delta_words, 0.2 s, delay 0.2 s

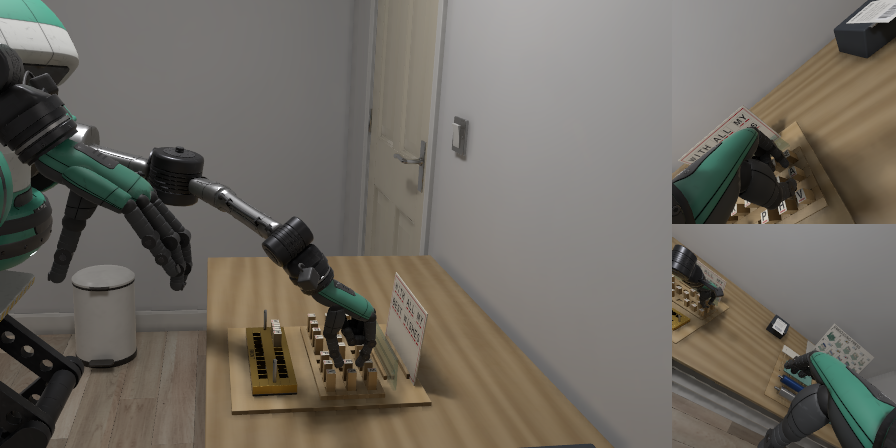R -206 240 681, 0 100 0, 99 0 11, 96, tips 15 -12 123, 21 106 124, 4 106 125, -13 107 122, -28 104 102. L 44 511 1071, 0 100 0, -98 0 -18, 8, tips 15 -30 124, 15 -63 126, 6 -44 74, -10 -40 66, -22 -39 59. Base. Camera 579, 1 26 97, 100 -4 0

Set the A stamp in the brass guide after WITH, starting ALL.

R up 1 away 1 L right 4 down 17 near 3 tipright 1 open 1t500500500i500501500m500500500l500500500 B500500500
